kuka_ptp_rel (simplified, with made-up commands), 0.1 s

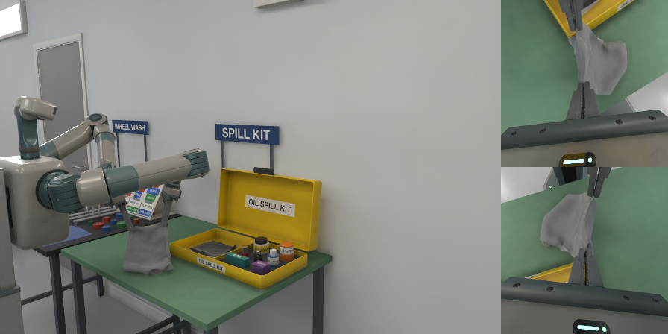R joints 101 27 -104 98 -67 79 -89, 553 -80 163, -24 11 -97, 42 91 0, 4. L joints 117 10 -115 136 75 -60 105, 425 -19 162, 27 -13 -95, -42 -91 0, 3. Torso joints 733. Base. Camera -503 -1559 697, 73 66 -16, 67 -74 -1

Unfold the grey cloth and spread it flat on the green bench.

R: PTP_REL {A1 -1.08, A2 -1.77, A3 -0.20, A4 -1.86, A5 -0.52, A6 -0.58, A7 -0.11}
R: GRIP(0.0)
L: PTP_REL {A1 -1.17, A2 1.70, A3 -1.74, A4 0.28, A5 -2.39, A6 0.25, A7 -0.67}
L: GRIP(4.8)
